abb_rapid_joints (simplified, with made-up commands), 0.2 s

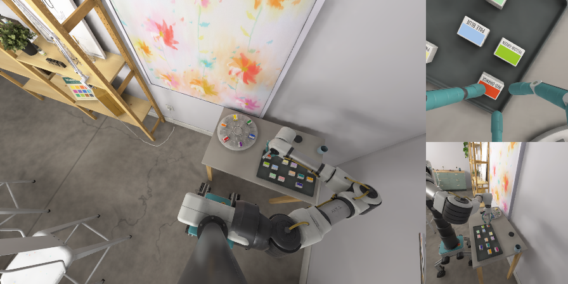R joints 70 56 -95 122 68 -78 -18, 462 -221 49, 0 1 -100, 6 100 1, 36, tips 0 -24 199, 21 12 199, -21 12 199. Torso joints 429. Base. Camera 35 8 1128, 34 12 -93, 31 -95 -1
MoveAbsJ [69.5,56.5,-95.0,122.3,67.6,-77.5,-17.9], v10, fine, tool0;
g_MoveTo 35.6;
Set_thumb [0.0,-23.9,199.3];
Set_index [21.4,11.9,199.4];
Set_middle [-21.0,12.0,199.2];
Set_torso [428.5];
Set_base [0.0,0.0,0.0];

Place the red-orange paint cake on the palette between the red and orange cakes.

MoveAbsJ [68.9,58.2,-95.2,122.1,66.9,-76.8,-19.9], v100, fine, tool0;
g_MoveTo 35.8;
Set_thumb [0.0,-23.9,199.2];
Set_index [21.6,12.0,199.3];
Set_middle [-20.4,11.9,199.8];
Set_base [0.0,0.1,0.0];
